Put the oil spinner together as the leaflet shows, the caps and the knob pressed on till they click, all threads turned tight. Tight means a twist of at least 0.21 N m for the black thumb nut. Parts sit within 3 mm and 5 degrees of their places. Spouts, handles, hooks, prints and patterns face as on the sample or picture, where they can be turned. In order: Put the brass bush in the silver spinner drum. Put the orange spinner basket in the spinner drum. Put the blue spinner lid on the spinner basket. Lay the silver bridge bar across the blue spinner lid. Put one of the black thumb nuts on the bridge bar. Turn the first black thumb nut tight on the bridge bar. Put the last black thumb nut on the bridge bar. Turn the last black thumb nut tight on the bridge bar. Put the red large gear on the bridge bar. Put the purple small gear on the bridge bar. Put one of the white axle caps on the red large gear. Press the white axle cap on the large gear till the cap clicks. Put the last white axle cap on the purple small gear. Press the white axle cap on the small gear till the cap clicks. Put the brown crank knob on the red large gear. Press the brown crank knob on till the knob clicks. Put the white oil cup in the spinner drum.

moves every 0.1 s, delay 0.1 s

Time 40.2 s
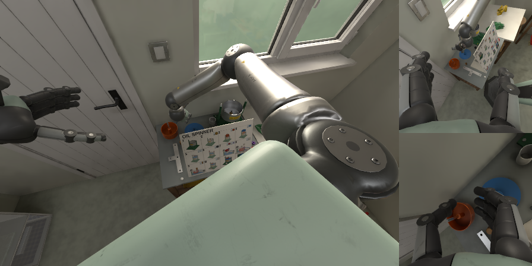C557 R466664390496574567594526476034t500473645i523524646m500525647r477524647e525559350 L428565303553559561565518426126t500576645i523426647m500426647r477426647e363559201

R451509489511478476500e440524473
R459508490509481479500e451523472
R469507491507486484500e463519475
R483504496505492490500e479513484
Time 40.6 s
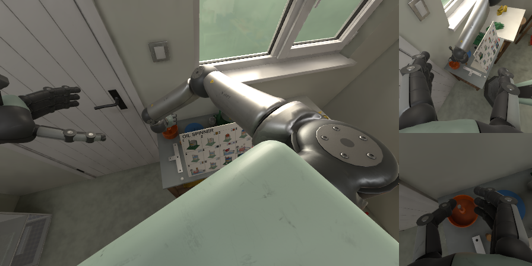C557 R449668386498566575600499503034t500473645i523524646m500525647r477524647e507567341 L428565303553559561565518426126t500576645i523426647m500426647r477426647e363559201

R494502498
hold
hold
hold
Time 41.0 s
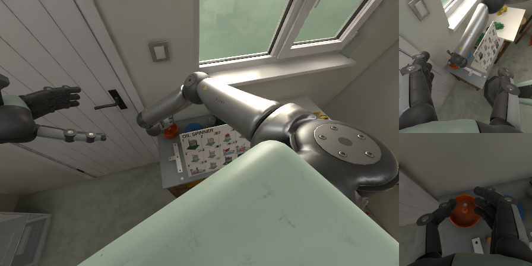C557 R446668386499564577599492508034t500473645i523524646m500525647r477524647e501570337 L428565303553559561565518426126t500576645i523426647m500426647r477426647e363559201

hold
hold
R502499500
hold
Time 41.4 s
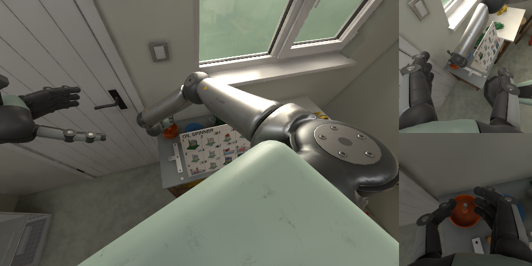C557 R446668386499564577599493508034t500473645i523524646m500525647r477524647e502570337 L428565303553559561565518426126t500576645i523426647m500426647r477426647e363559201

hold
R502499499
hold
Ri500501501r500501500
Rt500492503i500511502m500508502r500514503
Rt500475505i500534504m500524504r500534504
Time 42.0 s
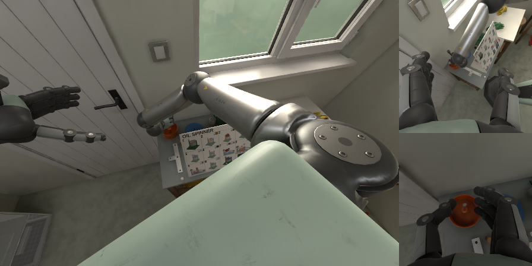C557 R446668386499564577599493508034t500473645i523525646m500525647r477524647e502570337 L428565303553559561565518426126t500576645i523426647m500426647r477426647e363559201

Rt500463503i500561493m500540502r500561492
Rt500460498i500564482m500540498r500562481
Ri500544480m500528496r500544480
Rt500482495
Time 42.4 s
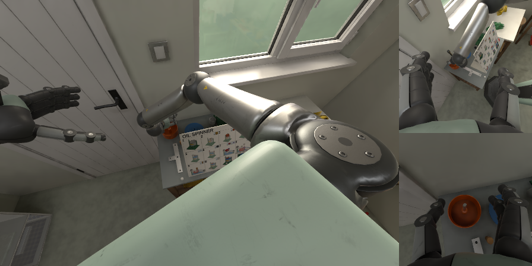C557 R446668386499564577599493508101t500443650i523580644m500561650r477579644e502570337 L428565303553559561565518426126t500576645i523426647m500426647r477426647e363559201

Ri500509492m500505498r500510493
Ri500505496
R502500500t500503499m500498499
R503503501500499500500t500509500m500495500
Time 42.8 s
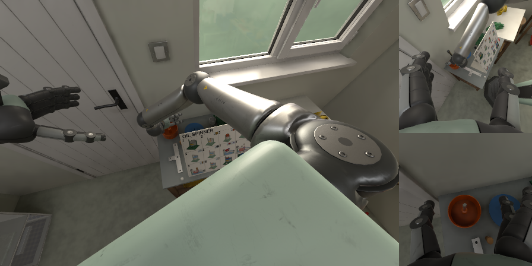C557 R446668386499564577599493508126t500426645i523601630m500574647r477603629e502570337 L428565303553559561565518426126t500576645i523426647m500426647r477426647e363559201

R504506502t500512500m500492500
R503510501t500510500m500490500
R502512500t500508500m500489500
R501508499t500506500m500489500e502510498
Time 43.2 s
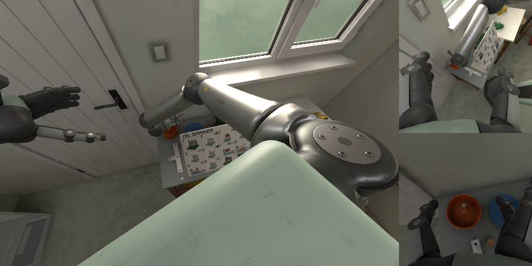C557 R447671386498564577599493508110t500437645i523603629m500565647r477601631e502572337 L428565303553559561565518426126t500576645i523426647m500426647r477426647e363559201

R501501499500499501500t500505500m500489500e504505501
Rt500505500m500489500
R502498500t500506499m500489500
Rt500507499m500489500
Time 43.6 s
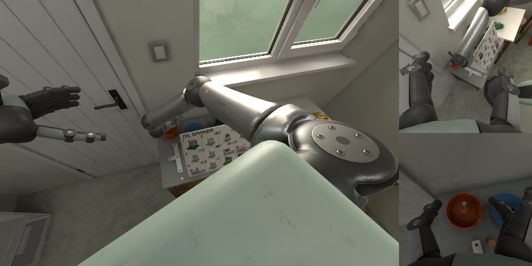C557 R447673386497564577599493509088t500444646i523603629m500550647r477601631e503574337 L428565303553559561565518426126t500576645i523426647m500426647r477426647e363559201

Rt500507499m500489500
Rt500508500m500488500
Rt500508500m500488500
R501500500t500509500m500488500
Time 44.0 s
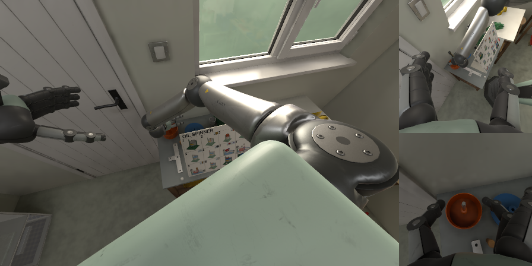C557 R447674386497564577599493509070t500451645i523603629m500539647r477601631e503574337 L428565303553559561565518426126t500576645i523426647m500426647r477426647e363559201

R500502501500501500500t500509500m500488500
R499505502t500509500m500494500
R499507501t500510500m500494500
R500509500t500511500
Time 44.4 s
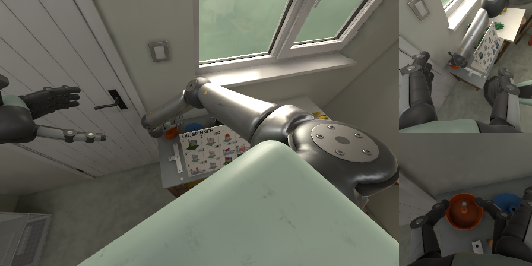C557 R446675387498564577599493508048t500460645i523603629m500526647r477601631e502575336 L428565303553559561565518426126t500576645i523426647m500426647r477426647e363559201

R501510500t500512500
R502509500t500503499m500494498
R502505500t500513496i500496504m500480492r500499501
R501501499500500500500t500502500i500499500m500501500r500501498
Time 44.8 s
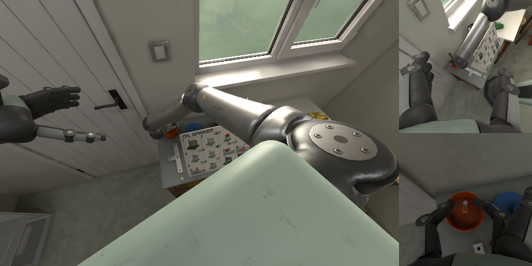C557 R446679387498564577599493508031t500471645i523603629m500520646r477601631e501578334 L428565303553559561565518426126t500576645i523426647m500426647r477426647e363559201

Rt500504501m500506502
Ri500502498r500503497
R502499499t500500501m500501502r500503497
Rt500503500m500496500
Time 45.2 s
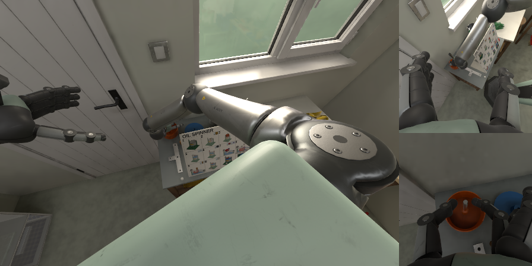C557 R446680387498564577599493508028t500475645i523601630m500521646r477599632e501578334 L428565303553559561565518426126t500576645i523426647m500426647r477426647e363559201

Rt500505500m500495500
Rt500505500m500494500
Rt500505500m500495500
Rt500505500m500495500
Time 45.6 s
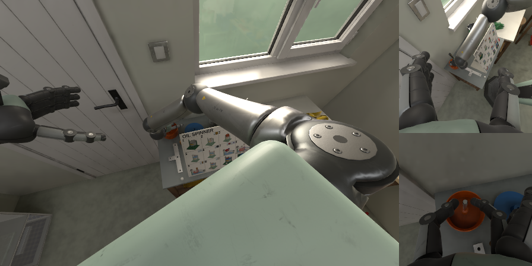C557 R446680387498564577599493508020t500479645i523603629m500516647r477599633e501578334 L428565303553559561565518426126t500576645i523426647m500426647r477426647e363559201

Rt500505500m500494500
Rt500505500m500495500
Rt500505500m500494500
Rt500505500m500499500
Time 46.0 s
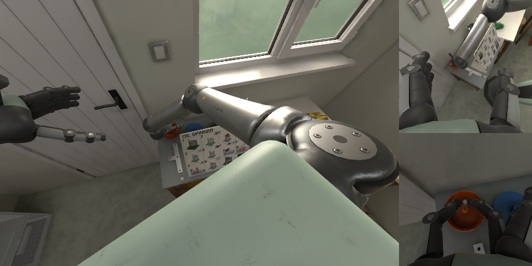C557 R446680387498564577599493508009t500484645i523603629m500511647r477599633e501578334 L428565303553559561565518426126t500576645i523426647m500426647r477426647e363559201

Rt500503499i500499501m500494498
Rt500508496i500496504m500485493r500501499
Rt500513493i500494505m500476487r500498502
Rt500515492i500494505m500476486r500495504
Rt500515493i500494505m500476487r500494504
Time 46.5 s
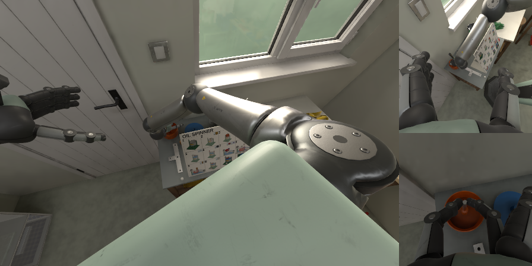C557 R446680387498564577599493508004t500487644i523599633m500508646r477597635e501578334 L428565303553559561565518426126t500576645i523426647m500426647r477426647e363559201

Ri500494505r500495504
Ri500493505r500495503
Ri500494504r500494504
hold
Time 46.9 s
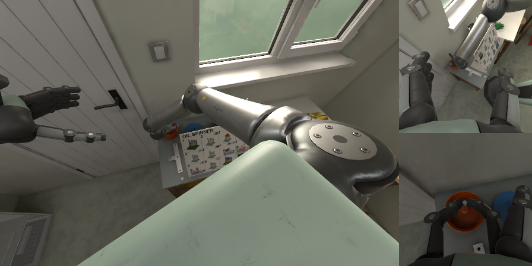C557 R446680387498564577599493508003t500487644i523593637m500508646r477591638e501578334 L428565303553559561565518426126t500576645i523426647m500426647r477426647e363559201

Ri500495503r500495503
hold
Ri500495503r500498501
hold
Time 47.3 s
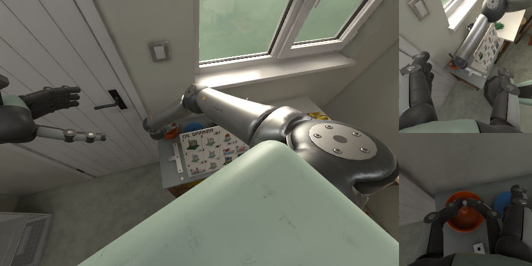C557 R446680387498564577599493508003t500487644i523587641m500508646r477585642e501578334 L428565303553559561565518426126t500576645i523426647m500426647r477426647e363559201

Ri500497501r500498501
hold
R502497500i500498501
R502487499500501500500i500496502r500498501
R505474498
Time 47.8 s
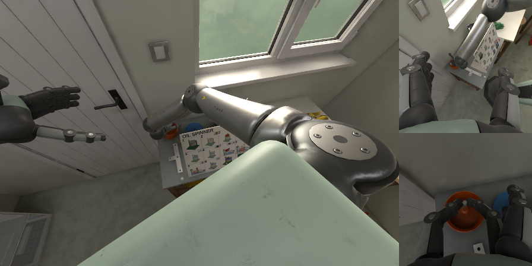C557 R446679387498564577599493508003t500487644i523582643m500508646r477583643e501578334 L428565303553559561565518426126t500576645i523426647m500426647r477426647e363559201

R513464495500502500500
R523458491500503500500
R532455487500504500500
R537454485500505500500e518469516
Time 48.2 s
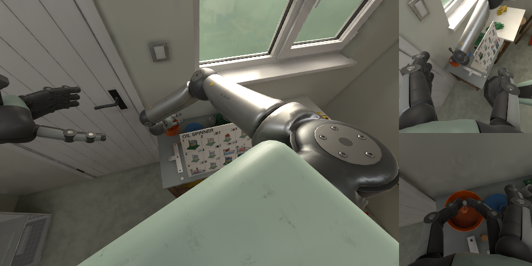C557 R453663384501564577600493505003t500487644i523579645m500508646r477582644e507569340 L428565303553559561565518426126t500576645i523426647m500426647r477426647e363559201

R540456485500505500500e509457511
R544458487500505500500e504446507
R548464491500505499500e504444502
R552468496500505499500e505443498
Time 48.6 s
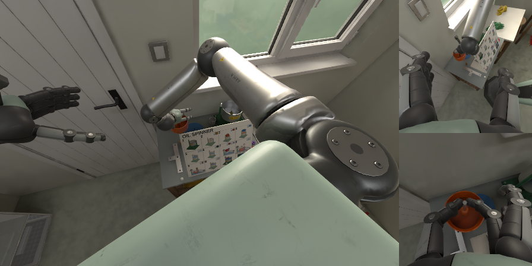C557 R470645378504565576600494499003t500487644i523579645m500508646r477582644e513551346 L428565303553559561565518426126t500576645i523426647m500426647r477426647e363559201

R557473501500505499500e514451499
R560478506500505499500e530467505
R561484510500505499500e543480510
R560487513500505500500e550485510
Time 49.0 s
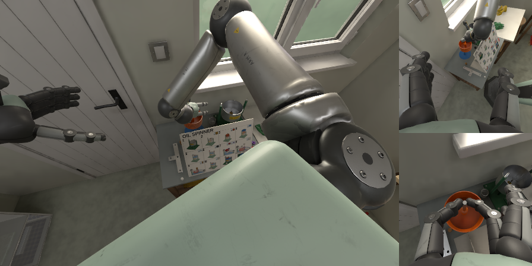C557 R494635380510564576600493493003t500487644i523579645m500508646r477582644e520531347 L428565303553559561565518426126t500576645i523426647m500426647r477426647e363559201

R559489514500505500500e552487507
R559488514500505500500e562492505
R559488513500505499500e573501503
R558488512500504499500e579506496
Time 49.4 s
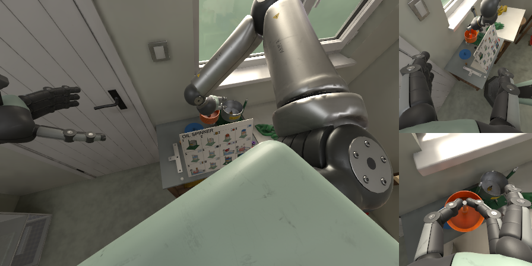C557 R519630386515565575599493486003t500487644i523579645m500508646r477582644e544525350 L428565303553559561565518426126t500576645i523426647m500426647r477426647e363559201

R559488513500504500500e586511487
R558489514500505500500e588517478
R557491516501505500500e585525469
R554495519501504500500e577532462
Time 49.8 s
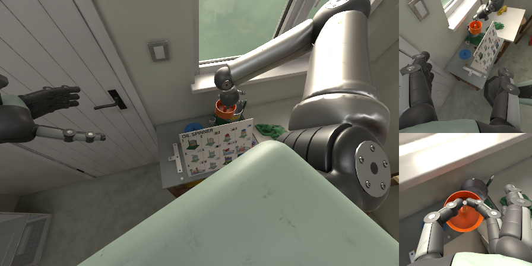C557 R543625392520565573598493480003t500487644i523579645m500508646r477582644e581530344 L428565303553559561565518426126t500576645i523426647m500426647r477426647e362559201

R546506527500504500500e559539465
R536517535500504500500e535536478
R520524538e509522495
R504527535501500499500e491513510
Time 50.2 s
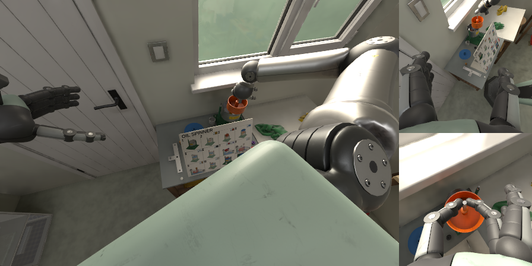C557 R562632408525565572596493473003t500487644i523579645m500508646r477581644e606547331 L428565304553559561565518426126t500576645i523426647m500426647r477426647e362559201

R494523526e483508514
R492518517e484507512
R493509508e490505508
hold
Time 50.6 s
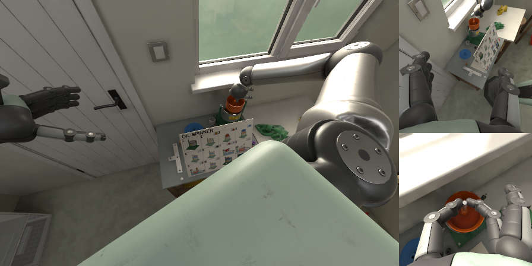C557 R561639416525564573596492473003t500487644i523579645m500508646r477581644e602549334 L428565303553559561565518426126t500576645i523426647m500426647r477426647e362559201

hold
hold
hold
hold
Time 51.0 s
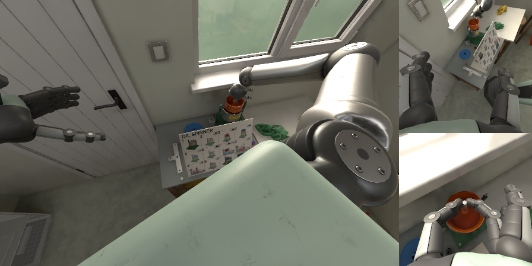C557 R560640416525564573596493474003t500487644i523579645m500508646r477581644e601550335 L428565303553559561565518426126t500576645i523426647m500426647r477426647e362559201

R498499499
R498499498
hold
hold
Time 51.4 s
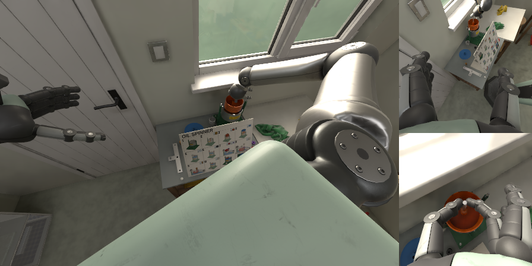C557 R560640416525564573596493474003t500487644i523579645m500508646r477581644e601550335 L428565303553559561565518426126t500576645i523426647m500426647r477426647e362559201

hold
R500500500
R500502502
R500506502e497505503
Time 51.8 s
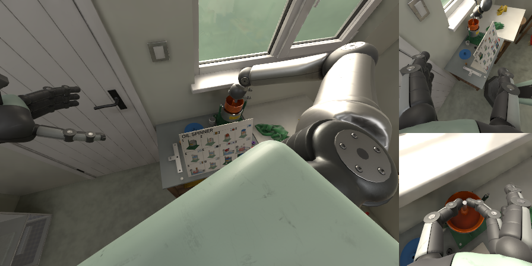C557 R560640417525564573596493474003t500487644i523579645m500508646r477581644e601550335 L428565303553559561565518426126t500576645i523426647m500426647r477426647e362559201

R500509501e497508502
R501509500e498507502
R499507499e497507501
R500507498
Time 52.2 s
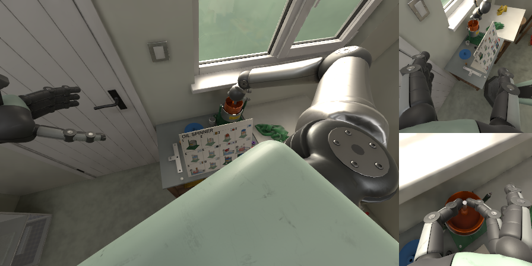C557 R560645418525564573596493474003t500487644i523579645m500508646r477581644e600553336 L428565303553559561565518426126t500576645i523426647m500426647r477426647e362559201

R500507498
R500503499
hold
hold
